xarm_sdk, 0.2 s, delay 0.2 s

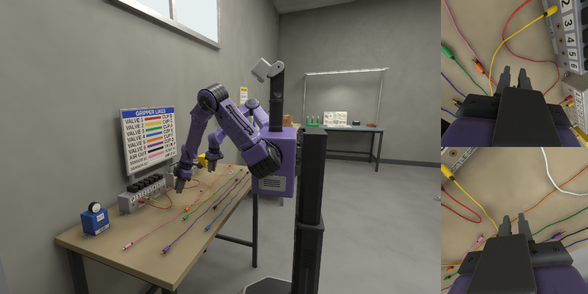R 452 -219 82, 19 -10 -98, -49 -87 0, 19. L 502 116 85, 34 4 -94, 70 -68 22, 20. Base. Camera -24 1003 521, 31 -92 -22, -95 -32 -2
right.set_servo_cartesian([452.2, -218.9, 82.1, -179.9, -12.3, -29.4])
right.set_gripper_position(173)
left.set_servo_cartesian([502.5, 116.2, 84.5, 166.9, -15.2, 49.1])
left.set_gripper_position(182)
base.move(0.0, 0.0, 0.0)

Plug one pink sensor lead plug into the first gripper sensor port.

right.set_servo_cartesian([434.4, -177.5, 80.4, -179.9, -11.0, -42.1])
left.set_servo_cartesian([509.0, 214.0, 81.9, 170.7, -15.1, 59.7])
